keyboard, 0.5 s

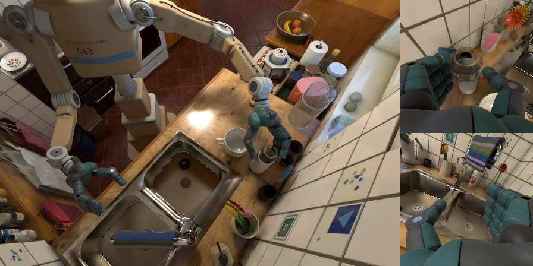R -373 782 116, 84 11 -53, -46 -35 -81, 99, tips 0 -64 181, 43 61 184, 14 61 184, -14 61 184, -43 61 184. L 260 750 277, 11 50 -86, -99 2 -11, 76, tips 0 54 181, 43 -48 184, 14 -48 184, -14 -48 184, -43 -48 184. Camera 909, -1 90 44, 100 2 0

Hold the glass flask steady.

R> a1 r1 w1 L> f2 s4 x31 thumb 0 -15 -3 index 0 8 -1 middle 0 8 -1 ring 0 8 -1 little 0 8 -1
